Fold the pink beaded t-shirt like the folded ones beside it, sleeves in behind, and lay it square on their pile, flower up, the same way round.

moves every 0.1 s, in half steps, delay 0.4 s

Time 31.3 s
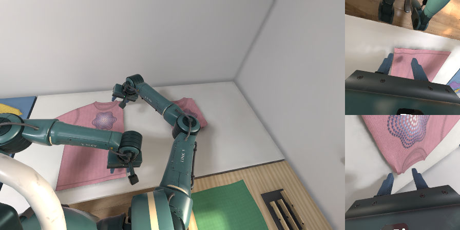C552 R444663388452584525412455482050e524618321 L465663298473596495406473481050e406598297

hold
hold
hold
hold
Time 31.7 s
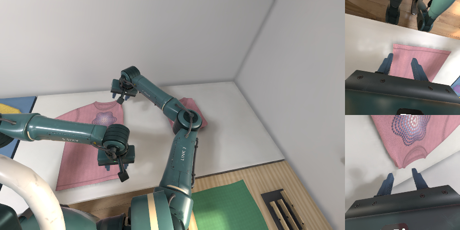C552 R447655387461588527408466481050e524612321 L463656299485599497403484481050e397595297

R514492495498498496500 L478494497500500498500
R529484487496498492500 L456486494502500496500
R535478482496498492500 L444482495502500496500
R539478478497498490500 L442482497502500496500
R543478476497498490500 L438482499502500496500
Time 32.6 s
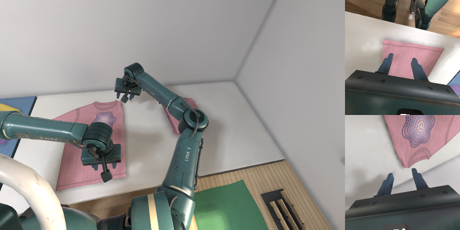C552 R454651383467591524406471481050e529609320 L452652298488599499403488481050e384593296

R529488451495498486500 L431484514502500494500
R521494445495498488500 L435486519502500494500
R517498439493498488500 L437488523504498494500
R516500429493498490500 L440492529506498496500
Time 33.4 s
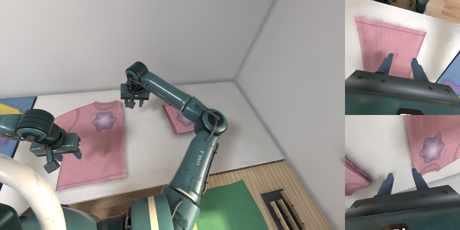C552 R469644364484597517403488480050e541603315 L422645303497600504402498480050e351593283

R510500414493500490500 L446496573512500503500
R506500420492500492500 L450498579512500503500e490500491
R502502428492500492500 L456498580512500503500
R489506433 L466498578512500503500
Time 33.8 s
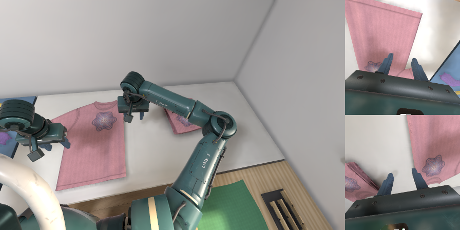C552 R472644348491599513402493480050e547601311 L411644311498600510402500480050e342594277

R473510437494500498500 L476502577512500503500
R459516436 L488506577512500503500
R447520435496500500500 L498512580510500503500
R439522437496500500500 L508518581510500503500
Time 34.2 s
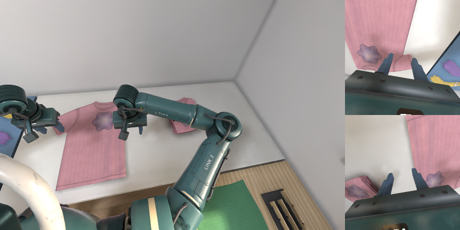C552 R474645327498600507402500480050e548599310 L398643330496598519402500480050e340595275

R435524443496500498500 L514524579510500503500
R434526451496500498500 L518528577510500501500
R436526457496500500500 L522532571510500501500
R442526465496500502500e429506514 L523532563510500503500
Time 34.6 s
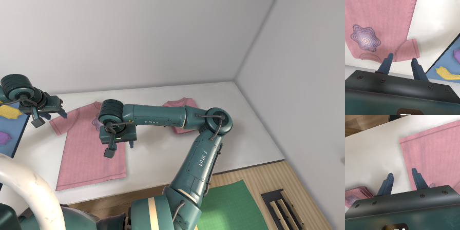C552 R467647315499600505402500480050e541600315 L395644344495596526402500480050e345597280

R447524473 L523530553510500503500
R451520479498500500500 L522528543510500501500
R455522482 L518526533
R459522484 L515526527504500500500
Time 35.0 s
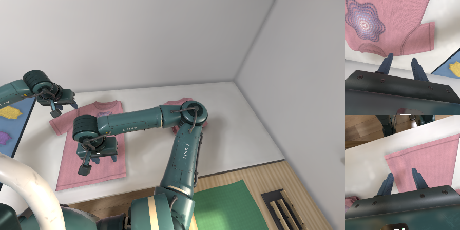C552 R452653302501600502402501480050e523601321 L397650362493595532402500480050e355600287

R463522486 L515524525504500500500
R465522488 L513524521504500500500
R466520490 L511524517
R470520490 L509524513502500500500
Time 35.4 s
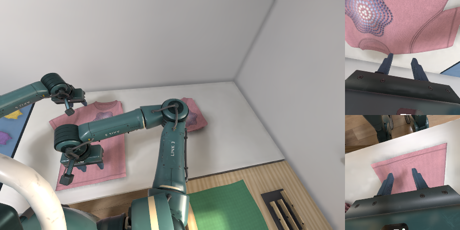C552 R441658297501600500402501480050e510603323 L402656373492592538402500480050e363605292

R472518493 L511522511
R474516495 L510520509502500500500
R478514495 L508516504
R488510495 L504510502502500500500
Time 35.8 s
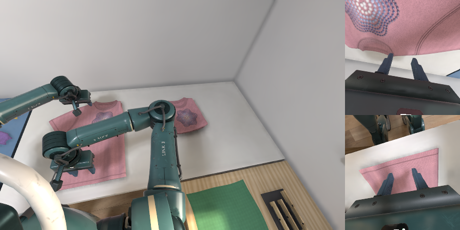C552 R432663293501600500402501480050e501606323 L405662378492591540402500480050e368608294

hold
hold
hold
R500504500 L498504500
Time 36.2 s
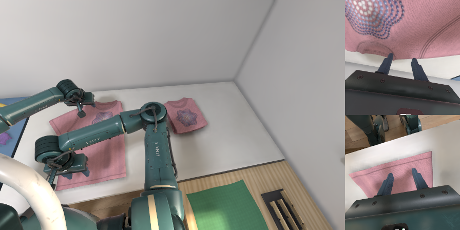C552 R426667292501600500402500480050e495608323 L407667380492591541402500480050e371610295

R498508496 L496508500
R496512494 L494512500
R494514494502500500500 L494512502
R496514494 L494510502500500502500
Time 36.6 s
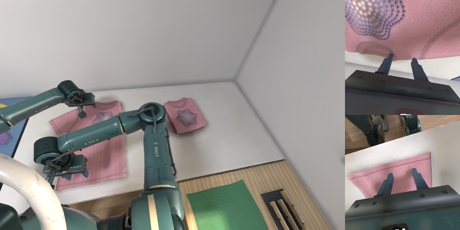C552 R426668291500600500402500480050e495608323 L407667380492591542402500480050e371610295

R496510494 L496508502
R498506498
hold
L500500500
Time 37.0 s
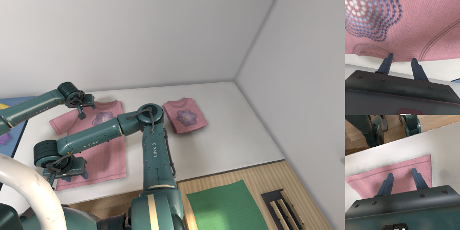C552 R425670290500600500402500480050e493609322 L406670380491591541402500480050e371612295

hold
hold
R500502500 L500502500
R500504500 L500506500
R500506500 L500506500
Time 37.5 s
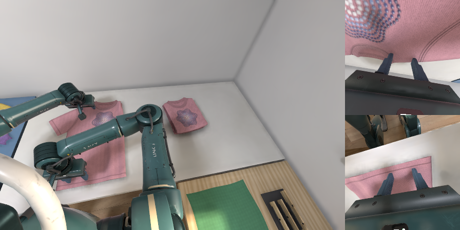C552 R425672290500600500402500480050e493610322 L405671380491591541402499480050e371612295

R500506500 L500506500
R500506500 L500506500
R500506500 L500508500
R500506500 L500508500
R500506500 L500508500
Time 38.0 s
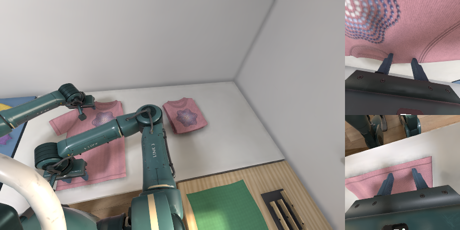C552 R425672290500600500402500480050e493611322 L405672380491591541402500480050e371612295

R500506500
R500506500
R500506500
hold
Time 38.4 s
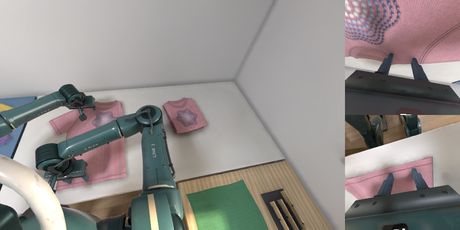C552 R425674290500600500402500480050e493611322 L406672380491590542402500480050e371613295

hold
R500506500500500500490 L500510498498500500490
R500506500500500500490 L500508500498500500490
R502506500500500500490 L498508500500500500490
R502506500500500498490 L498508500500500500490
R500506500498500498490 L498508498498500500490
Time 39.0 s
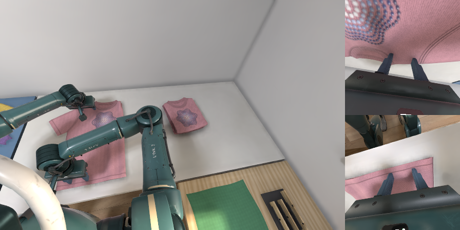C552 R424674290500600500402500480050e493612322 L406672380491590542402500480050e371613295

R500506502498500500490 L500510500498500500490
R502504502500500500490 L500508500498500500490
R502506500500500498490 L498508498498500500490
R500506500500500498491 L498510498500500500491
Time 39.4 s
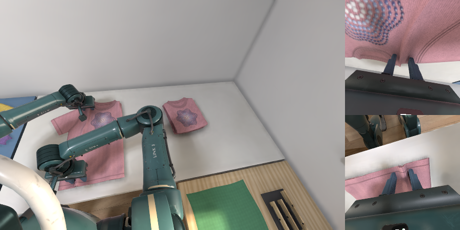C552 R425674289499600501402499480034e493612322 L406672380491590542402500480033e371613295

R500506500500500500494 L498508500500500500494
R502506500500500500495
hold
hold
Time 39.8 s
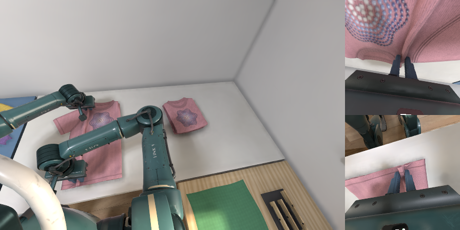C552 R424674290500600500402500480012e493612322 L406672380491591542402500480011e371613295

hold
R502506502500500498490 L500510500498500500490
hold
hold
L500508500
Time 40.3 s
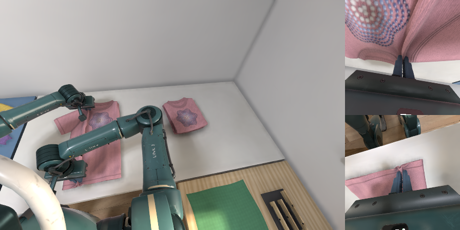C552 R424674289499600500402499480004e493612322 L405672380491590542402500480004e371613294

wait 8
L500510500
hold
hold
hold
R502498502 L502502500
R504492502498500498500 L504494500498500498500
R506486500498500498500 L506486500500500496500
R506482500500500496500 L506480502500500494500
R508482502 L508478502500500494500
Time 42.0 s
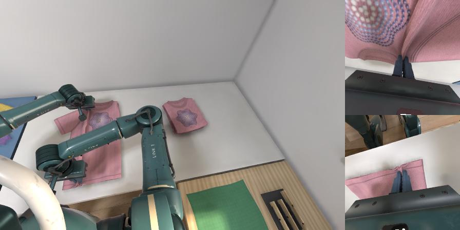C552 R424674289500600501402500480004e492612322 L406672380491590542402500480004e371613295

R508482502500500496500 L512478503502500496500
R512480503 L516476503502500496500
R514480501502500496500 L518474505500500494500
R516480501500500496500 L520476505500500494500
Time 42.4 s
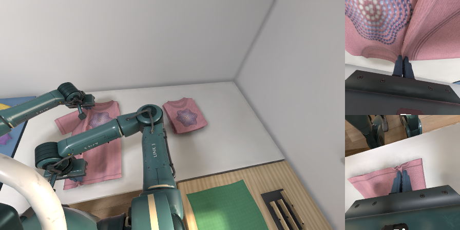C552 R426671290502600500402502480004e493610322 L407670381494591541402503480004e371612295

R518480503500500496500 L522476505502500494500
R520480505500500496500 L524476505502500494500
R520480505500500496500 L526474505502500492500
R520478503500500494500 L526474505502500492500
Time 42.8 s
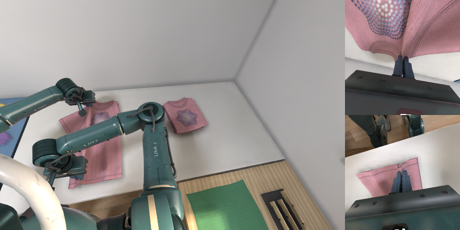C552 R428667290504600501402504480004e494607323 L410664381497591542402506480004e371610295

R520478503502500494500 L524474505500500492500
R520478503502500496500 L524474505500500494500
R522478505500500496500 L526474505502500494500
R522478505500500496500 L528474505502500492500
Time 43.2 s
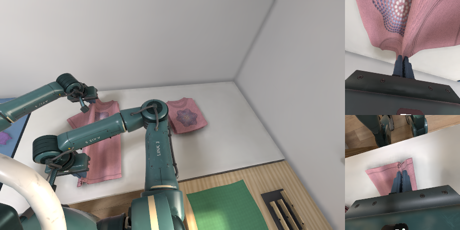C552 R432663291507600501402507480004e497604323 L415659382502590543403512480004e373608295

R522478503500500494500 L526474505502500492500
R522478503500500494500 L528474505502500492500
R522480503500500496500 L528474505502500492500
R524480505502500496500 L526476505500500492500
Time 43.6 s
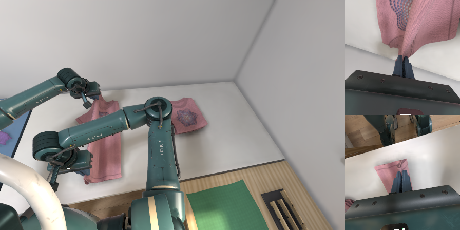C552 R437658292511599502403511480004e500601323 L421653383506590544403517480004e376606296

R522480505500500494500 L526476507500500494500
R520480503500500494500 L526474507502500494500
R520480503500500496500e514468495 L526474505502500492500
R520480503502500496500e520460495 L524476505502500492500
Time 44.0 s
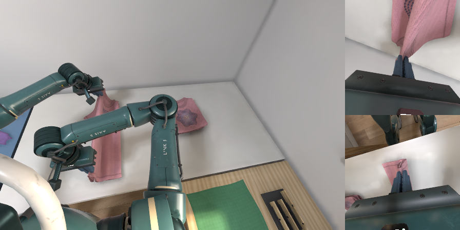C552 R442653293514599502403514480004e503598323 L426647384512588546405523480004e379604297

R520480503500500496500e516466493 L522478505502500494500
R520482503500500496500 L522480505502500494500
R518484503500500496500 L520478505500500494500
R516484503500500496500e510482495 L520478505500500494500
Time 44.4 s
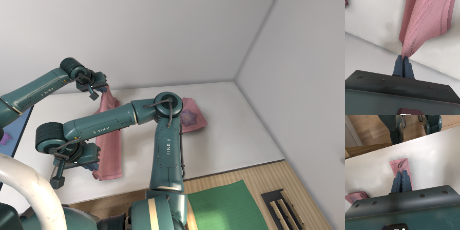C552 R446648294518598503404518480004e506594322 L432642386516587546406528480004e384602297

R514484503500500496500e510474493 L520480503502500494500
R514484503500500496500e510474493 L516482503
R512486503e511474491 L514482503502500496500
R510488503500500498500e508484494 L514484503500500496500
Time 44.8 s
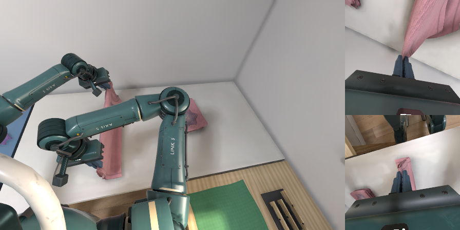C552 R451644295520598504404521480004e510589321 L437637387520586547407532481004e387600298

R510490503 L510486503500500496500
R506494500500500498500 L506492502
hold
hold
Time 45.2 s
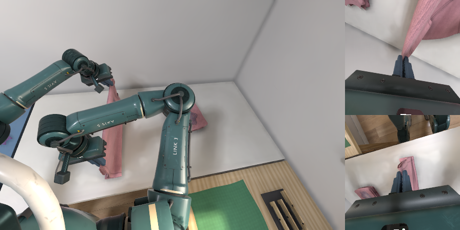C552 R454641295523597504405523480004e512583319 L441633387523585548408536481004e390598298

hold
hold
hold
hold
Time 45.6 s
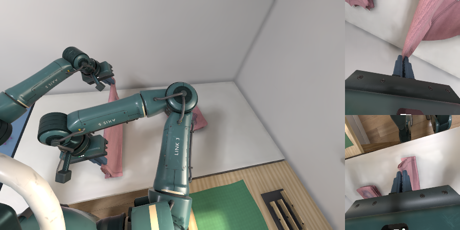C552 R455639296524597504405524480004e513582319 L442631388524584548409537481004e392598298

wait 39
R502494500 L500488502
R502488500502500500500 L500478502502500498500
R504486500 L498476500
R504488500 L496480500
R504490502 L498484500
R502492502 L500486500
R502496500
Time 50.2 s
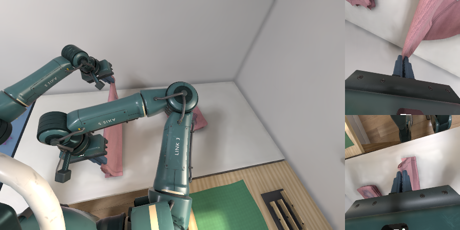C552 R455638296524597505405524481004e513581319 L442628388525584548409537482004e392596297

hold
R500500500
hold
hold
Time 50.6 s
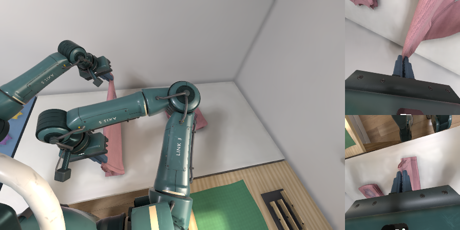C552 R456636296524597505405524481004e514580318 L442625388525584548409538482004e392595297

hold
hold
hold
L500498502
hold
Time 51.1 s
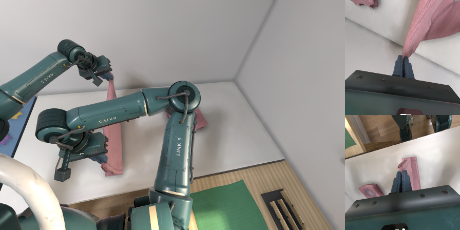C552 R456636296524597505405524481004e515580318 L442625388525584549409538482004e392595297

hold
L500500500
hold
hold
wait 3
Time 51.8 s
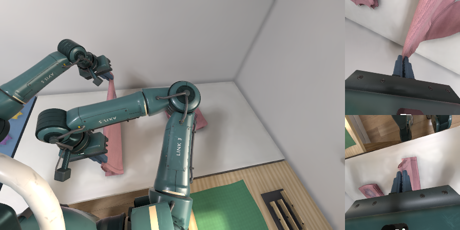C552 R456636296524597505405524481004e515580318 L442624388525584549409538482004e392594297

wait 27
R500504500 L500504500
R498508500498500498500 L500510500
R496510500 L500516500500500498500
R496508498500500498500 L500516500500500496500
R496510498 L498516500
R494510498500500496500 L498516500500500498500
R492510500500500496500 L496516500500500496500
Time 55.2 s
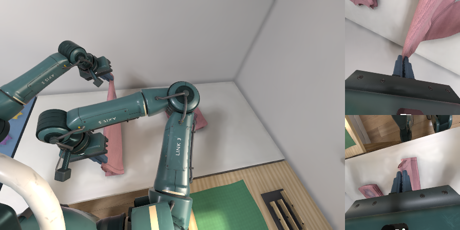C552 R456637296524597504405525480004e514581318 L442626388525584549409538482004e392595297

R492510498 L490516499
R490512497500500498500 L488516497500500496500
R488512497500500496500 L486516497500500496500
R486512497502500496500 L484516497500500496500
